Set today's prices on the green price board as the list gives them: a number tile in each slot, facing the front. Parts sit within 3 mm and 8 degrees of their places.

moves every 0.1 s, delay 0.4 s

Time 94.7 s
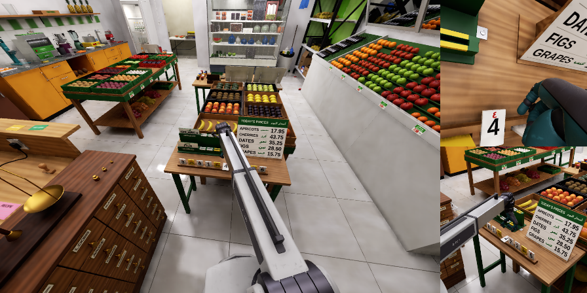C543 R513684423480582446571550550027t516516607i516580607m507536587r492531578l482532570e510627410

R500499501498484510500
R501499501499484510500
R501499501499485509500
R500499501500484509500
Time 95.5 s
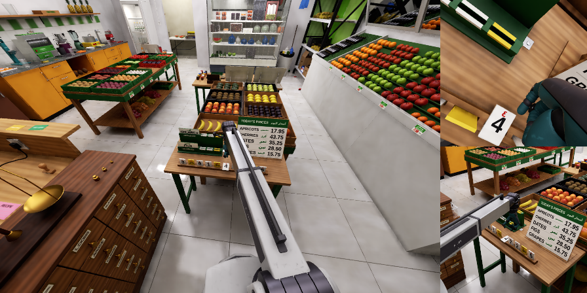C543 R513683424490572431522569569027t516516607i516580607m507536587r492531578l482532570e518627414

R501499500502484509500
R500499500503484509500
R500499500504485509500
R500499500504485509500
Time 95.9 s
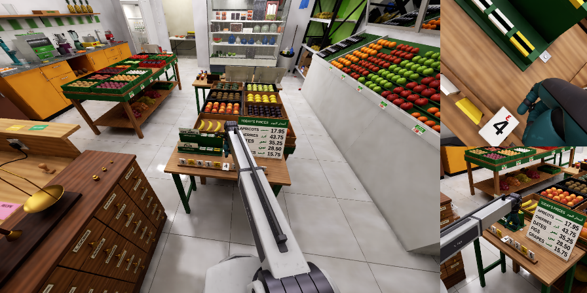C543 R512683424497572431495569572027t516516607i516580607m507536587r492531578l482532570e522627414

R501499500504485508500
R501499500505484508500
R501498500505485508500
R500498500506485508500
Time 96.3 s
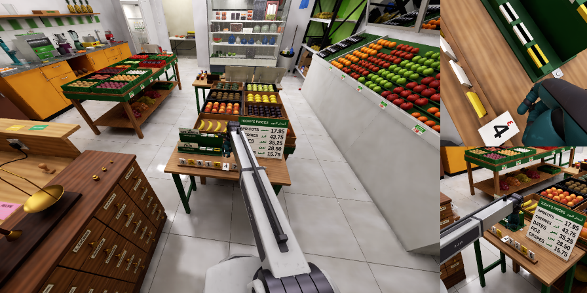C543 R512683424504576435469563571027t516516607i516580607m507536587r492531578l482532570e525627414

R500499500506485508500
R501499499507485508500
R501499500507485508500
R501498500507486508500
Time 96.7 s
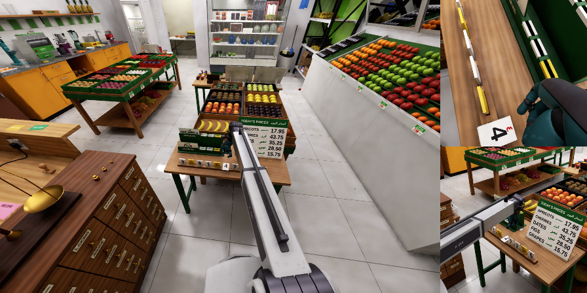C543 R513682424509580441448554566027t516516607i516580607m507536587r492531578l482532570e528627413

R501499499508486508500
R501499499509486507500
R501499499510486507500
R502499499510486507500
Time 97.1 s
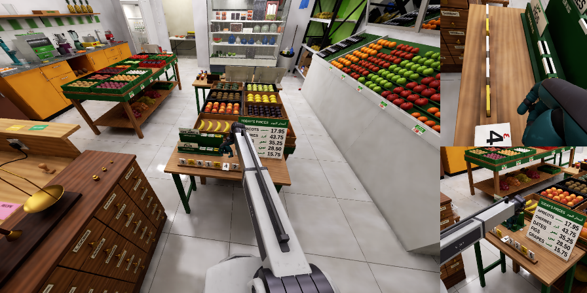C543 R512682425511587452428540556027t516516607i516580607m507536587r492531578l482532570e531627411

R502499499510487507500
R502499500510487506500
R502498500511487506500
R501498500511487506500
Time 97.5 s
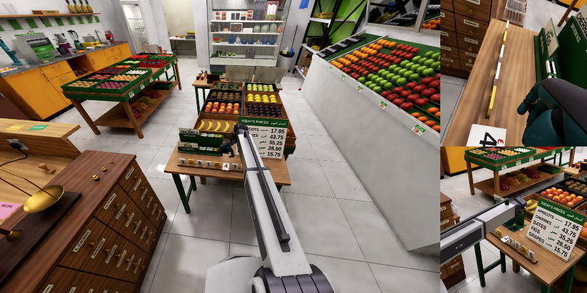C543 R512682425510595469412523541027t516516607i516580607m507536587r492531578l482532570e535628408

R501499500510489505500
R501499500509491504500
R502499500507494503500
R502499501504496502500
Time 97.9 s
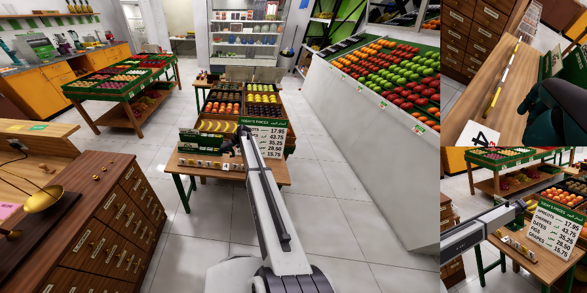C543 R513681425505599487404509525027t516516607i516580607m507536587r492531578l482532570e538628404

R501499501502498501500
hold
hold
hold
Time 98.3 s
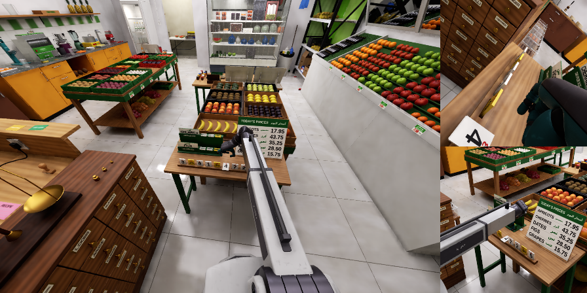C543 R513681425501600499401501514027t516516607i516580607m507536587r492531578l482532570e541629401

hold
Rt500499501i500501501
Rt500495506i499506507
Rt502487512i499515512
Rt500480513i500519510
Rt497480509i501515505
Rt500487503i501508500
Rt501493500i500503499
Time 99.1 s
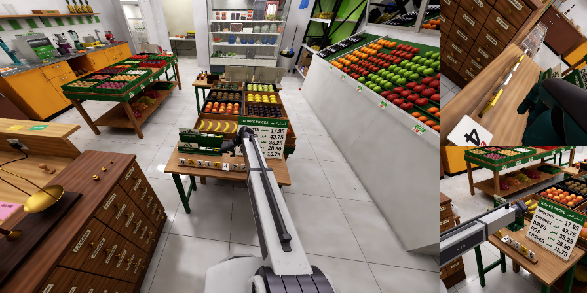C543 R513681426500600500401500513028t516516608i516581608m507536587r492531578l482532570e541629401

Rt501497500
Rt498499500i500501500
Rt498505500i500497501
Rt499509500i500494502
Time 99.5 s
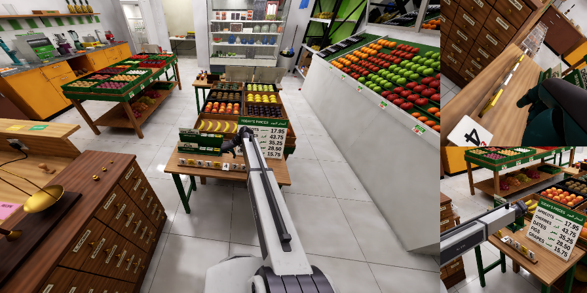C543 R513681426500600500401500513059t515494622i515601619m507536587r492531578l482532570e541629401

Rt500511500i500491503
Rt500511500i500490502
Rt500511500i500490502
Rt500510500i500490502
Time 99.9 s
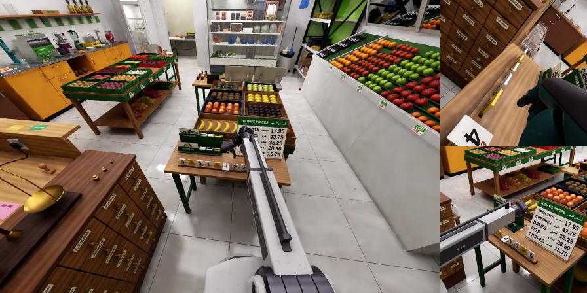C543 R513681426500600500401500513063t515491622i515603619m507536587r492531578l482532570e541629401

Rt500502500
Rt499500500
Rt500499500
Rt500501500
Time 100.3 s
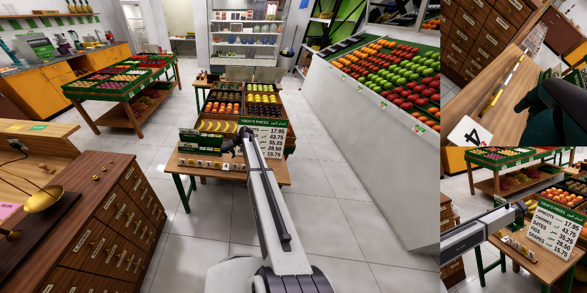C543 R513681426500600500401500513041t515506622i515590622m507536587r492531578l482532570e541629401

Rt500503500
Ri500495500m500500499
Rt500501500i499500500m500501500
Rt500501500i500499500
Ri500502500
Ri500501500
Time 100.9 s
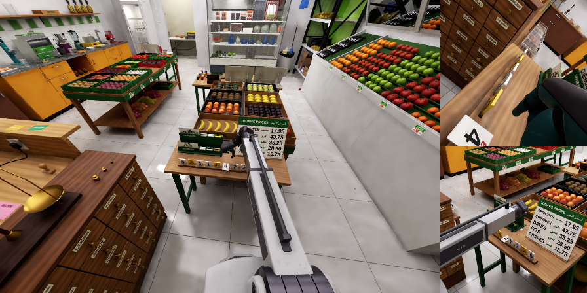C543 R513681426500600500401500513034t515510622i516583623m507536587r492531578l482532570e541629401

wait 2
R501505501497500501500
R501510501495500501500
R501516502491500501500
R501520502489500502500
R501520502493500502500
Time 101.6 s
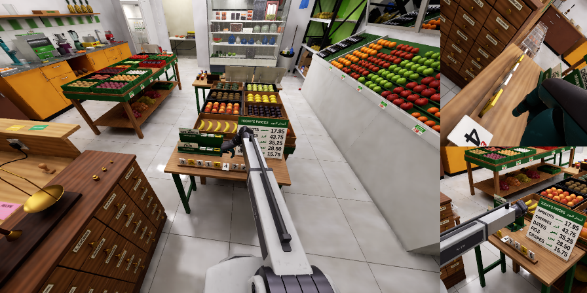C543 R513681426500600500401500513034t515511622i515584623m507537587r492531578l482532570e541629401

R501517501
R500513500
R500509500
hold
